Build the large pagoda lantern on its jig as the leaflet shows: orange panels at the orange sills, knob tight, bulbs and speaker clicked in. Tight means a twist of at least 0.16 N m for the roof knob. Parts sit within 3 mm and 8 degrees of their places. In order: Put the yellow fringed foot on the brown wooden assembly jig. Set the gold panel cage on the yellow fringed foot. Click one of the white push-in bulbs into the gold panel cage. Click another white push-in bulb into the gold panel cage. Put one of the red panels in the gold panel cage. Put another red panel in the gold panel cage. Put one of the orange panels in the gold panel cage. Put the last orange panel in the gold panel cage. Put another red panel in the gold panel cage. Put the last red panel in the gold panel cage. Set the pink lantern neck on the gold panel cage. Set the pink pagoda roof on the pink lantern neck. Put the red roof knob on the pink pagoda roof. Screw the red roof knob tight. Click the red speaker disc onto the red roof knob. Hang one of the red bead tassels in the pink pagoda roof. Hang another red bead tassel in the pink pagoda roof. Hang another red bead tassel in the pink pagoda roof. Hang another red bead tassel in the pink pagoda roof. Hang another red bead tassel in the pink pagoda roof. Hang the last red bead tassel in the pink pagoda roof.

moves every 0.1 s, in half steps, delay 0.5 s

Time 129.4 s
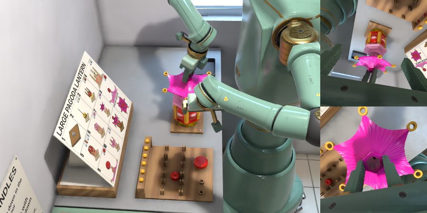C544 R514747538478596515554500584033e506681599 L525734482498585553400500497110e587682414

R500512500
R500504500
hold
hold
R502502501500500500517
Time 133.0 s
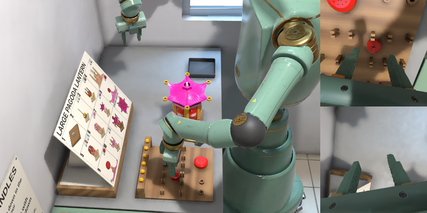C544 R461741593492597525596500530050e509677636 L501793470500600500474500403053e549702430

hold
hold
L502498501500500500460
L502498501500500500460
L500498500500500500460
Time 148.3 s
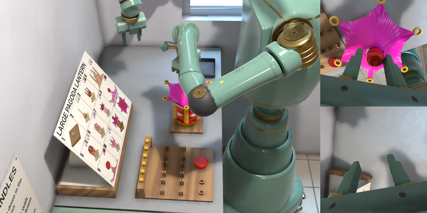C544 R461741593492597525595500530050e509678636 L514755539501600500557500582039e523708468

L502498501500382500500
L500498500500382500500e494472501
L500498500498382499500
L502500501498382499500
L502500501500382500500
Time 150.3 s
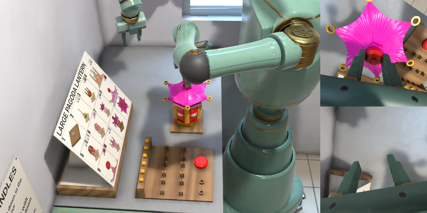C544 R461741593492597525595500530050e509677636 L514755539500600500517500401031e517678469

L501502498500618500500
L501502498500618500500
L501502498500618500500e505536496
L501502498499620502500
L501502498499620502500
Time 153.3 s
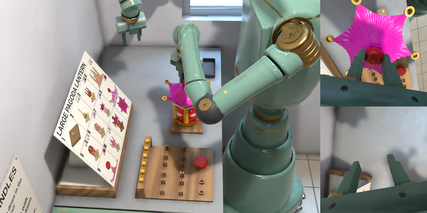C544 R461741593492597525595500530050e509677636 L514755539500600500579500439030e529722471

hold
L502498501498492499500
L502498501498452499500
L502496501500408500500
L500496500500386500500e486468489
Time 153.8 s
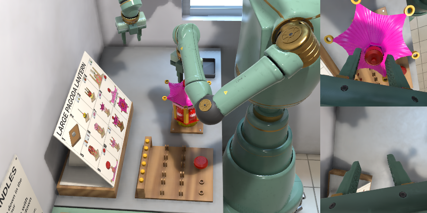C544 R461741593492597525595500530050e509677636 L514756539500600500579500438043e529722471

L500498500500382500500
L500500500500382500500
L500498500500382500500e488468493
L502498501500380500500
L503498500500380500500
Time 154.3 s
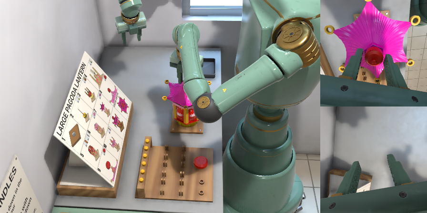C544 R461741593492597525595500530050e509677636 L515756539501600500594499467039e527718470

L500498500500382500500e489468494
L500498500500382500500
L502498501498382499500
L502498501498382499500e492472501
L502498501500382500500
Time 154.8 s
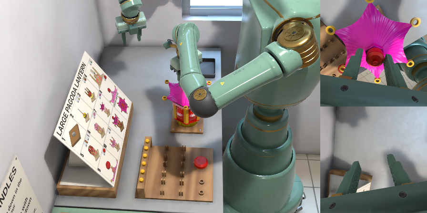C544 R461741593492597525595500530050e509678636 L514755539501600500575500567039e524710468

L503500500500382500500
L501498498500382500500
L500498500498382499500e493470502
L500498500498382499500
L502500501500382500500
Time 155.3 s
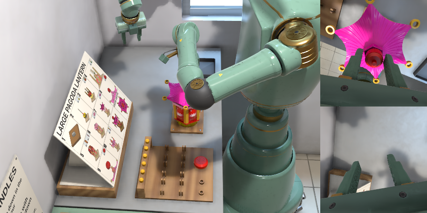C544 R461741593492597525595500530050e509677636 L514755539501600499488501599039e521701467

L502498501500380500500
L502498501500380500500e496474502
L500498500500382500500
L502500501500382500500
L502498501501382498500
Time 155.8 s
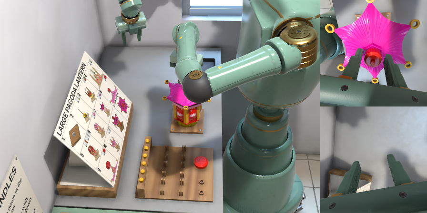C544 R461741593492597525595500530050e509677636 L514755539501600500408501538039e519693467

L502498501501382498500
L500498500498382499500e498474503
L500500500498390499487
L502500501500428500500
hold
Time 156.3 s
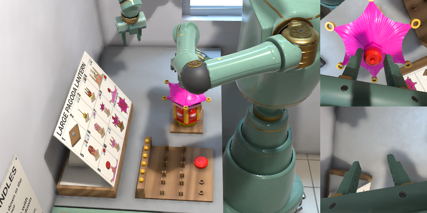C544 R461741593492597525595500530050e509677636 L514755539500600500422500437039e518686468

hold
L501500498500508500500
L501500498500548500500
L501502498500590500500
L500502500500614500500
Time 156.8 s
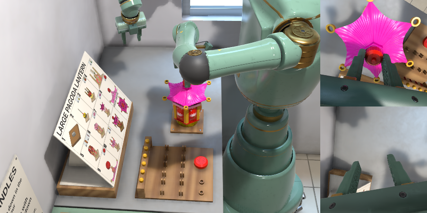C544 R461741593492597525595500530050e509678636 L514755539501600499512499401031e517679470

L500502500500618500500
L501502498500618500500
L501502498500618500500e505538494
L501502498500620500500
L501502498500620500500
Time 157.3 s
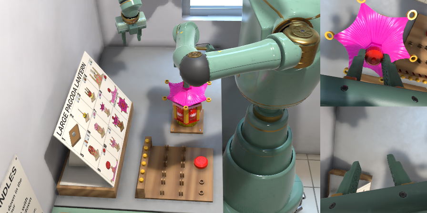C544 R461741593492597525595500530050e509678636 L514755539501600500485500401031e518681469

L501502498500618500500
L501504498500618500500
L501504498500620500500
L501504498500620500500e507538498
L500504497500618500500
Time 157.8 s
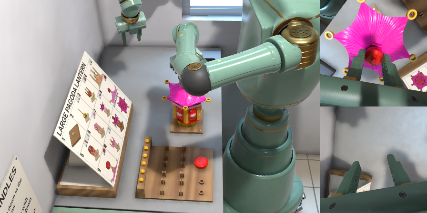C544 R461741593492597525596500530050e509677636 L514755539501600500406501465031e518689468

L500504497500618500500
L501504498500620500500
L501504498500620500500e510536503
L501504498500618500500
L498504499500618500500
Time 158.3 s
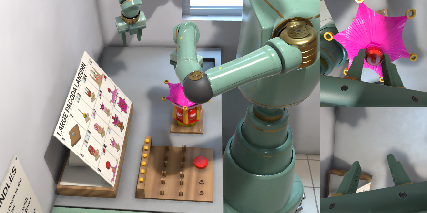C544 R461741593492597525595500530050e509678636 L515755539501600500424501565031e520696467

L500504500500620500500
L500504500500620500500e512538507
L501504498500618500500
L501504498500618500500
L501504498500620500500e514538508
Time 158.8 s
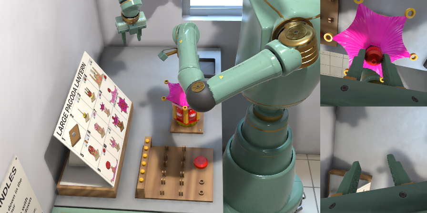C544 R461741593492597525595500530050e509677636 L515755539501600500520500598031e522705467

L500504500500620500500
L500504500500618500500
L500504500501610498500
L501504498501572498500e514528508
L501504498500530500500
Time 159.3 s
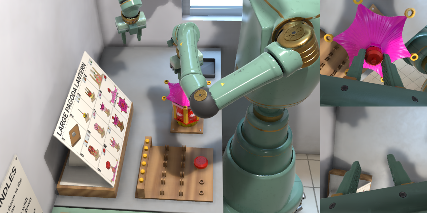C544 R461741593492597525595500530050e509677636 L515755539501600500595500530031e525712468

hold
hold
L500504500498498499514
L501504498498498499508
L501502498
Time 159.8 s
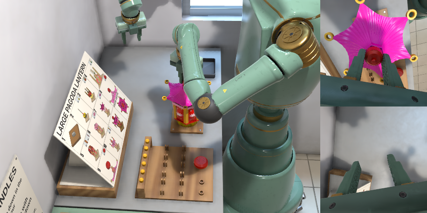C544 R461741593492597525595500530050e509678636 L514755539501600500581500441031e528720471

hold
L500498500500492500500
L500498500500454500500
L500498500500410500500
L500496500499386502500e487468490
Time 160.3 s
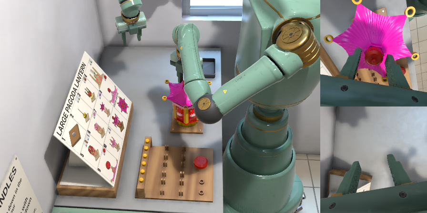C544 R461741593492597525596500530050e509678636 L514756539501600500579499439045e528721471

L502498501500380500500
L502498501500380500500
L502498501500382500500
L500498500500382500500e488470493
L500498500500382500500
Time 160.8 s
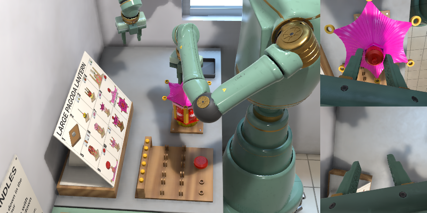C544 R461741593492597525595500530050e509678636 L514756539501600500595499467039e527718470

L501500498500382500500
L502498501500382500500e491470498
L502498501498380499500
L502498501498380499500
L502500501500382500500e493472500
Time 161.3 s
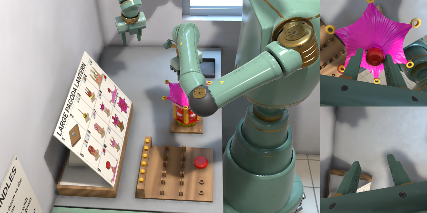C544 R461741593492597525595500530050e509677636 L514756539501600500574500567039e523709468

L503498500500382500500
L501498498500382500500
L500498500498382499500e494472501
L500500500498382499500
L502500501500380500500
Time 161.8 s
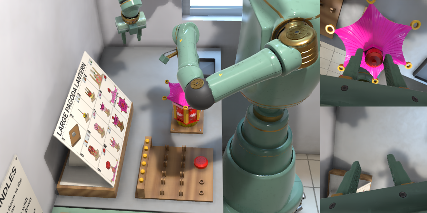C544 R461741593492597525595500530050e509678636 L514756539501600499476501597039e521701467

L502498501500380500500
L502498501500382500500e495472504
L500498500500382500500
L500498500500382500500
L500498500501380498500
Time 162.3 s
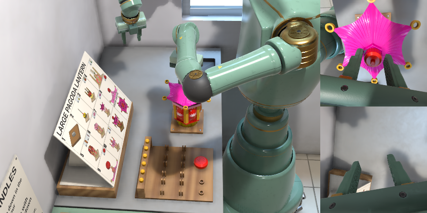C544 R461741593492597525595500530050e509677636 L514756539501600499404501527039e519693467

L502498501501380498500e498474506
L502498501498382499500
L503500500498390499488
L500500500500428500500
L500498500
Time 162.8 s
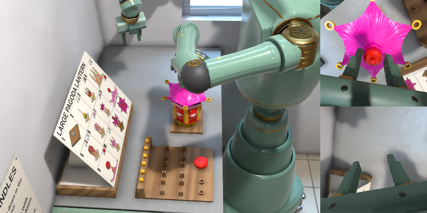C544 R461741593492597525595500530050e509678636 L514756539500600500430500428039e518685468

hold
hold
hold
L503498500500508500500
L503500500500546500495
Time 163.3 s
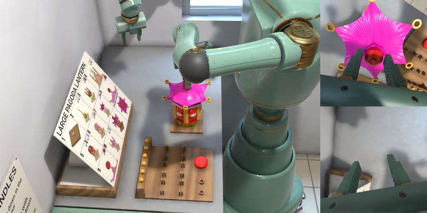C544 R461741593492597525595500530050e509678636 L514756539501600500517499401039e517678470

L501502498500588500500e502528491
L500502500500610500500
L501502498500616500500
L501502498500618500500
L501502498500616500500e505536494
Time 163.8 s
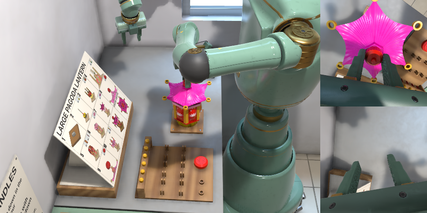C544 R461741593492597525595500530050e509678636 L514756539501600500517500401031e517678470

L501502498500616500500
L501502498500616500500
L501502498500616500500
L501502498500616500500
L501502498500616500500
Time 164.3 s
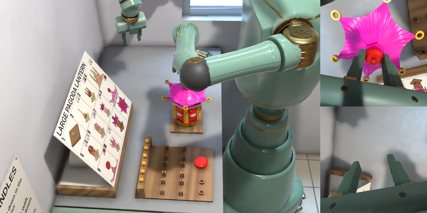C544 R461741593492597525595500530050e509678636 L514756539501600500432501427031e518685468

L501502498500616500500e507536498
L501502498500616500500
L501502498500610500500
L500502500500570500500
L500502500500528500500
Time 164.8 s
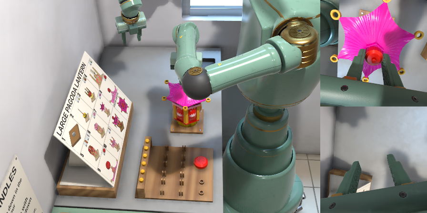C544 R461741593492597525595500530050e509677636 L515756539501600500402501522031e519692467

hold
hold
L501502498500540500500
L501502498500582500500
L501502498500602500500e509532502
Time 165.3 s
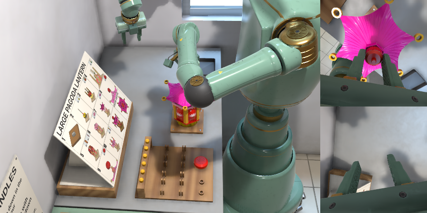C544 R461741593492597525595500530050e509677636 L515756539501600500458501591031e520699467

L500502500500602500500
L500502500500602500500
L500502500500604500500
L501502498502606501500
L501502498502600501500e512534504
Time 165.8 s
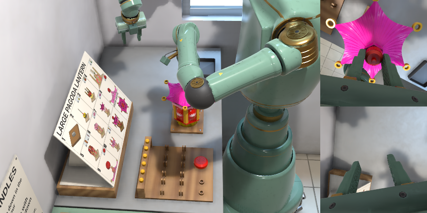C544 R461741593492597525595500530050e509677636 L515756539501600500487500599031e521701467

L501502498500564500505
L500502500499526502505
hold
hold
hold
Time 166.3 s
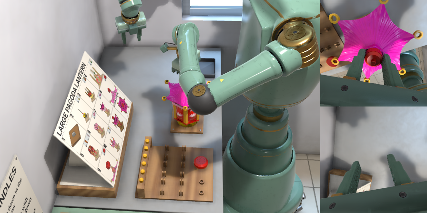C544 R461741593492597525595500530050e509677636 L514756539501600500564500577032e523708467

hold
L500502500500500500514
L500502500500500500510
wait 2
L503498500500476500500
L503496500500432500500
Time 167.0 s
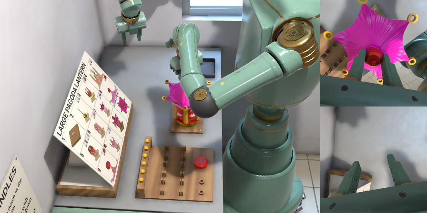C544 R461741593492597525595500530050e509677636 L514756539501600500588500548029e524711468

L500496500499398502500
L500498500498388499500e490470497
L500498500498386499500
L502498501500386500500
L502498501500386500500e492472497
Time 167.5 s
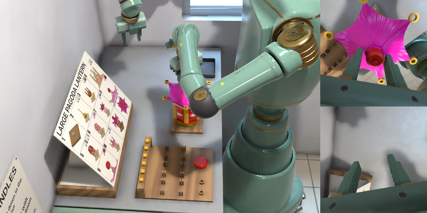C544 R461741593492597525595500530050e509677636 L515756539501600500585499553039e524711468

L502498501500386500500
L500500500500386500500
L500498500500386500500e494474501
L501498498498384499500
L503498500498384499500
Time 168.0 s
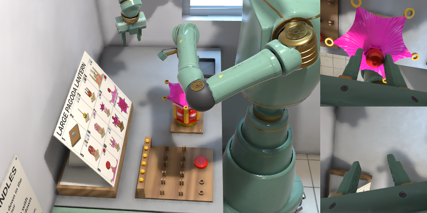C544 R461741593492597525595500530050e509677636 L514756539500600499504501600039e521702467

L502500501500410500488
L502500501500454500500
hold
L500500500
L500500500500522500497
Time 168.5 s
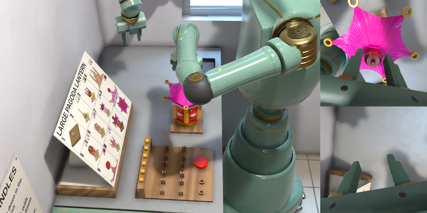C544 R461741593492597525595500530050e509677636 L514756539501600499417501555039e520695467

L500500500500560500500
L500502500500588500500e506532499
L500502500500600500500
L501502498502604501500
L501500498502604501500
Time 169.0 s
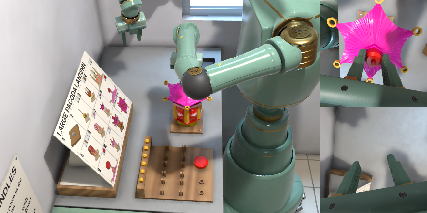C544 R461741593492597525595500530050e509677636 L515756539501600499402501517030e519692467

L503500500500582500495
L502500501500542500500
hold
hold
hold
